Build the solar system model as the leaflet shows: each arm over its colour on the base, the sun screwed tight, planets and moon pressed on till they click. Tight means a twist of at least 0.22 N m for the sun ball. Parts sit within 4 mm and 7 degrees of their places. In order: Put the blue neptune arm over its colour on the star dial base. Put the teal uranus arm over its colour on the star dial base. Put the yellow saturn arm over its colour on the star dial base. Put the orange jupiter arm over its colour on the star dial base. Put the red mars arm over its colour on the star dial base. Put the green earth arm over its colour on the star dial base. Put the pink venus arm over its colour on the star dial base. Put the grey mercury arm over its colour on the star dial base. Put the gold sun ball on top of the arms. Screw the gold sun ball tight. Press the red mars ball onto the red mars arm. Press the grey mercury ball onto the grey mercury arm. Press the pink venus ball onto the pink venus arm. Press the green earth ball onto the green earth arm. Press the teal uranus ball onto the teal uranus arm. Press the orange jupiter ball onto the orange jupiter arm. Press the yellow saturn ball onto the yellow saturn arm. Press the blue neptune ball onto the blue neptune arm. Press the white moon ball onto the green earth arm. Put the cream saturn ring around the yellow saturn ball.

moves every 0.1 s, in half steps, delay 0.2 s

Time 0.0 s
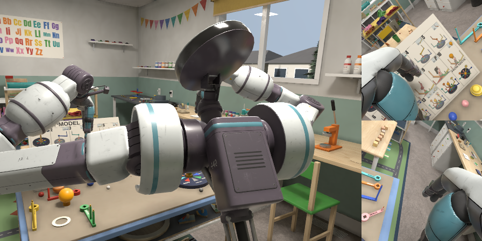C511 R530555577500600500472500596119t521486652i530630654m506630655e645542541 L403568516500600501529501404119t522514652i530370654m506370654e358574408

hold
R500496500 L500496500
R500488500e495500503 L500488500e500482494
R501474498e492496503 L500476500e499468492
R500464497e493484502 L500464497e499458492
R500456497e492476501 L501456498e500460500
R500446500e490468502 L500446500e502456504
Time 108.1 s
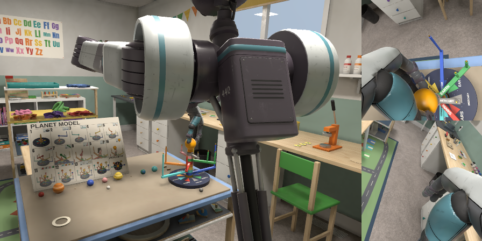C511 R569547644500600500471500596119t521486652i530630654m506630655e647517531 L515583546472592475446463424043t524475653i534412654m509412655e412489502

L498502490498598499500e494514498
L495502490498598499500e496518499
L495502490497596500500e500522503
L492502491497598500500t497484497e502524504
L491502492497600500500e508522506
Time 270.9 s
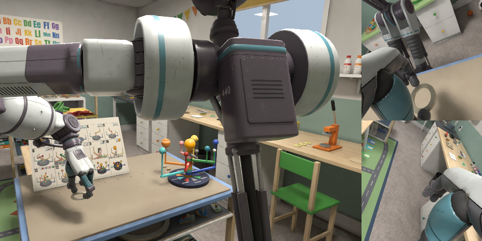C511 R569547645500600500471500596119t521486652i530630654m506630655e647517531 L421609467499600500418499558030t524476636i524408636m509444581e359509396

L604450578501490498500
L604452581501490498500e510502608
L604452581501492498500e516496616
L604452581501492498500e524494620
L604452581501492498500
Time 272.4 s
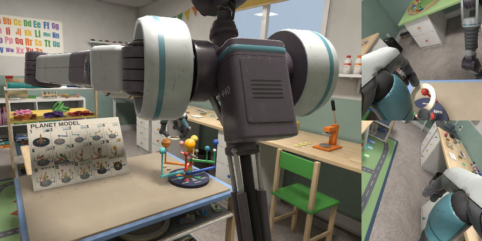C511 R569547644500600500471500596119t521486652i530630654m506630655e646517531 L499573528500600499408500539030t524476636i524408636m509444581e388504482

L584490608501492498500e587500580
L562512621503494497500e585514567
L538534625503496497500e580528558
L515554621e573538547
L502562612503498500500e567542539
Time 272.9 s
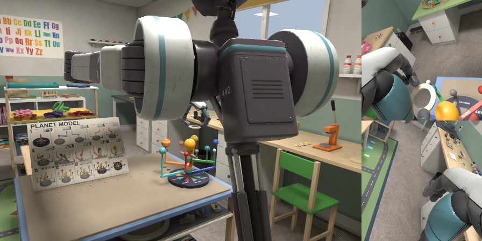C511 R570546645500600500471500596119t521486652i530630654m506630655e647516531 L521570559500600499406501533030t524476636i524408635m509444581e411505502

L497550590e553532530
L498536561e538522520
L498520530
hold
hold
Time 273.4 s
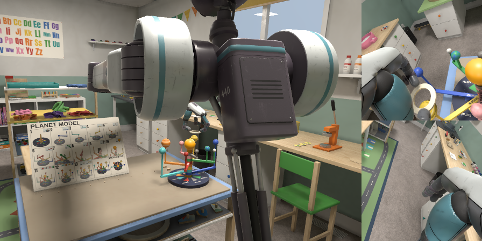C511 R569547645500600500471500596119t521486652i530630654m506630655e647517531 L521582578501600499405501532030t524476636i524408635m509444581e424512509

hold
hold
hold
L498510506502500501500
L496520507504500501500
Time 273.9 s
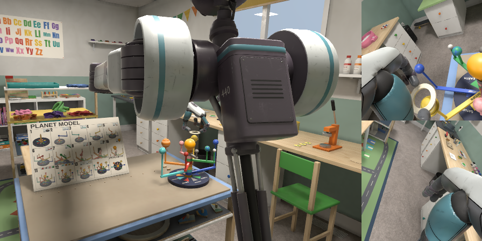C511 R569547644500600500471500596119t521486652i530630654m506630655e646517531 L520582578500600500405500532030t524476636i524408635m509444581e424512509

L498524506
L500522503
L502520501
L500518500
L500516500
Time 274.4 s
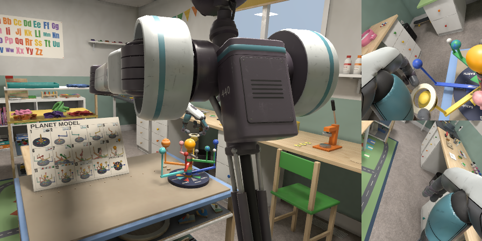C511 R569547644500600500471500596119t521486652i530630654m506630655e647517531 L520587580500600502405499532030t524476636i524408635m509444581e424515509

L500516500
Le502500501
hold
hold
Li500502500
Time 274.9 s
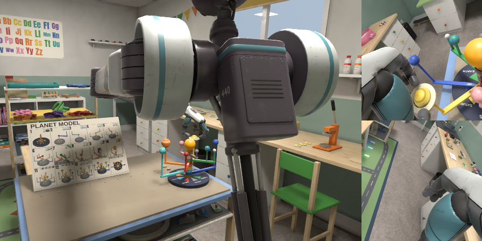C511 R569547644500600500471500596119t521486652i530630654m506630655e647517531 L520590579500600502405499532030t524476636i524408635m509444581e425516509

Lt500499500i500501500
Lt500500501i500500501
Lt500501502i500499502
Lt499501502i499498503
Lt498501502i499498503
Lt501504507i499497506
Lt499508510i498495510m500501503
Lt501508509i498495510m500501507
Lt496502503i499497505m500500507
L500496500t498499499i500499500m500500507
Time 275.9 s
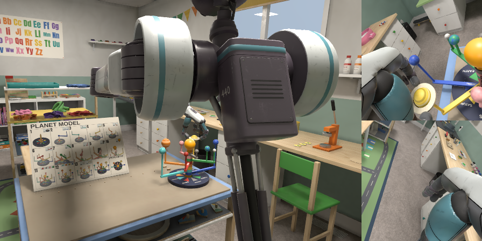C511 R569547644500600500471500596119t521486652i530630654m506630655e647517531 L520590580500600502405499532041t523485647i522400648m509445584e425516509

L500478500i500501498m500500505
L498454499t501500499m500500504
L494420498500498500500e484454497
L483400489500494500500m500500501e469440490
L455408469500482500500e432442463
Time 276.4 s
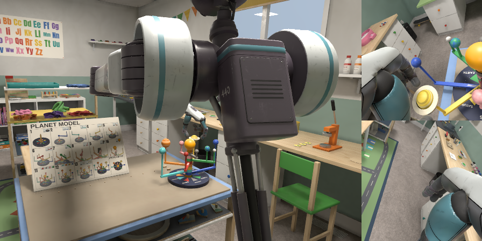C511 R569547645500600500471500596119t521486652i530630654m506630655e647517531 L520581579500600502405499532040t522484646i522401647m509445592e423512509

L426434448498470499500e397456436
L401464434498462499500e377468413
L392486429498458499500e376478399
L392494426497456497500e380480387
L395492429497458497500e392478384
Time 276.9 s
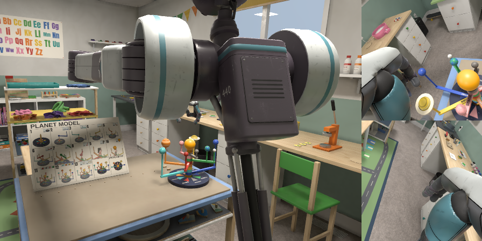C511 R569547644500600500471500596119t521486652i530630654m506630655e646517531 L503566568499600502400499509040t522484646i522401647m509445592e397500491

L395496426498458499500e404482381
L396494427498458499500e412482372
L395492426498458499500e423484368
L394494428497458500500e433488366
L394498428497458500500e439494359
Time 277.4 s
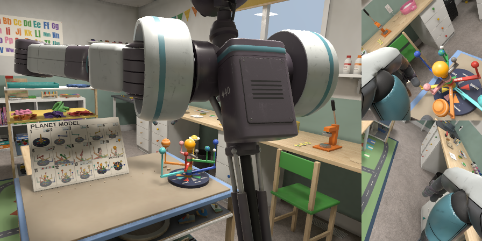C511 R569546645500600500471500596119t521486652i530630654m506630655e647516531 L473563547500600501406501467040t522484646i522401647m509445592e372494458

L397494430499458502500e449496356
L401494431499460502500e461502361
L408496435497462500500e471508370
L428494452498470499500e484506399
L451498468499480502500
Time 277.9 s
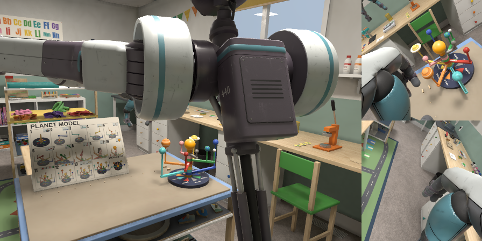C511 R569547644500600500471500596119t521486652i530630654m506630655e647517531 L446562529500600501425501434040t522484646i522401647m509445592e360495422

L476500485
L494500498499498502500
hold
hold
hold
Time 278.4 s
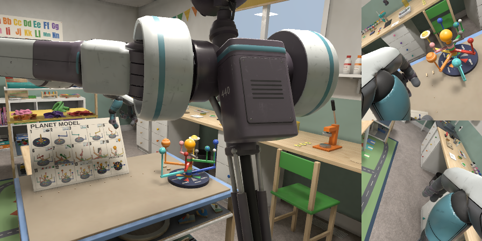C511 R569547645500600500471500596119t521486652i530630654m506630655e647517531 L440562524500600500431500428040t522484646i522401647m509445592e359496413

L498500499
hold
hold
hold
hold
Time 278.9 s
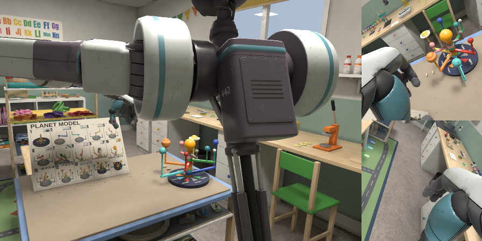C511 R569547644500600500471500596119t521486652i530630654m506630655e647517531 L440562524500600500431500428040t522484646i522401647m509445592e359495413

hold
hold
hold
hold
hold
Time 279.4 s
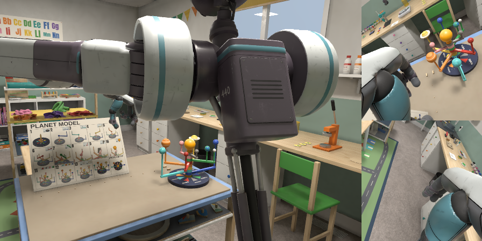C511 R569547644500600500471500596119t521486652i530630654m506630655e647517531 L440562524500600500431500428040t522484646i522401647m509445592e359495413

hold
hold
hold
hold
hold
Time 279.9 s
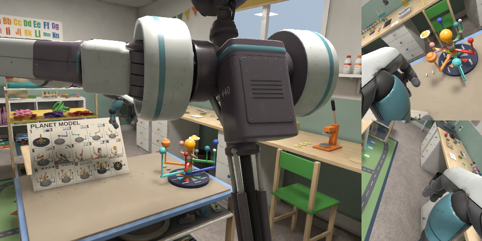C511 R569547644500600500471500596119t521486652i530630654m506630655e647517531 L440562524500600500431500428040t522484646i522401647m509445592e359495413

done
